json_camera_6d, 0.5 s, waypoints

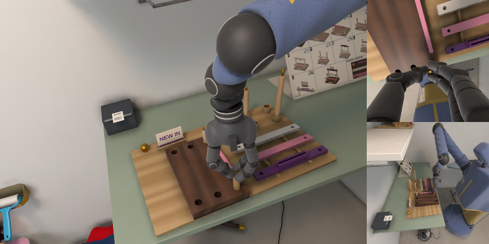R 125 123 629, 18 77 61, 98 -14 -11, 0, tips 0 -9 176, 15 7 177, -15 9 177. Base. Camera 607, -12 -78 -62
{"arm": {"position": [0.125, 0.123, 0.629], "rotation": [0.001, -0.621, 0.784, 0.984, -0.140, -0.112], "gripper": 0.000, "thumb": [0.000, -0.009, 0.176], "index": [0.015, 0.007, 0.177], "middle": [-0.015, 0.009, 0.177]}, "base": [0.000, 0.000, 0.000]}

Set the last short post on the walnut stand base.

{"arm": {"position": [0.127, 0.132, 0.637], "rotation": [0.002, -0.620, 0.785, 0.984, -0.139, -0.112], "gripper": 0.000, "thumb": [0.000, -0.006, 0.175], "index": [0.015, 0.006, 0.177], "middle": [-0.015, 0.008, 0.177]}, "base": [0.000, 0.000, 0.000]}
